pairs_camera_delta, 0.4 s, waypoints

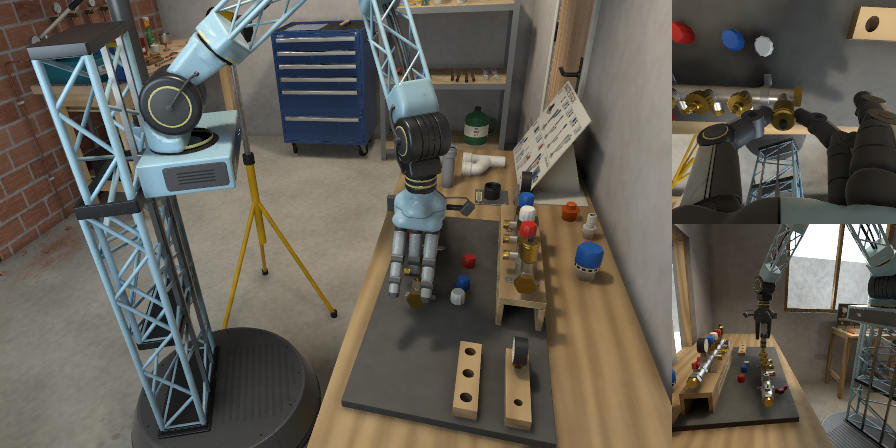R 174 81 1016, 7 86 51, -31 50 -81, 26, tips 0 -27 176, 30 99 175, 0 23 178, -30 108 170. Base. Camera 733, -7 -86 -51

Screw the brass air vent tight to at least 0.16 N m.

position x=-1 y=-1 z=+0 rotation rx=+3.0 ry=+38.0 rz=+22.3 grip=-15 thumb thumb_x=+0 thumb_y=+14 thumb_z=-5 index index_x=+0 index_y=+0 index_z=+0 middle middle_x=+0 middle_y=-20 middle_z=-8 ring ring_x=+0 ring_y=+0 ring_z=+0 | base forward=+0 left=+0 turn_left=+0.0
